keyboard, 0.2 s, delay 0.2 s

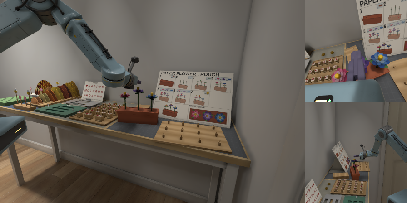R -71 89 704, 40 24 88, 91 -1 -41, 0. Camera 1084, 0 26 97, 100 -2 0

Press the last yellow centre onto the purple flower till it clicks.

> a1 f1 i2 l1
